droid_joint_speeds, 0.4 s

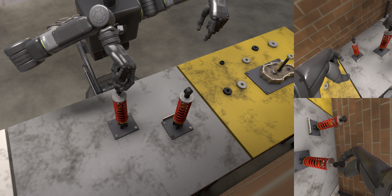R joints 129 39 -77 105 -110 94 -164, 561 -172 284, 33 -47 -82, 82 57 0, 12, tips 15 33 124, 24 59 126, 7 60 125, -10 43 56, -22 42 51. L joints 145 50 -89 88 110 -83 35, 523 200 349, -7 -25 -97, -97 26 0, 33, tips 15 -14 125, 15 -79 125, 6 -44 74, -10 -40 66, -22 -39 59. Torso joints 133. Base. Camera 984 -326 831, -49 31 -81, 49 87 3

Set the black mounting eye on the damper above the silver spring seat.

[-0.05, 0.04, -0.02, 0.05, -0.04, -0.04, 0.03, 1.00, 0.000, 0.000, 0.000, 0.000, 0.000, 0.000, 0.000, 0.000, 0.000, 0.000, 0.000, 0.000, 0.000, 0.000, 0.000, 0.00, 0.00, 0.00, 0.00, 0.00, 0.00, 0.00, 0.66, 0.000, 0.000, 0.000, 0.000, 0.000, 0.000, 0.000, 0.000, 0.000, 0.000, 0.000, 0.000, 0.000, 0.000, 0.000, 0.000, 0.000, 0.000, 0.000]
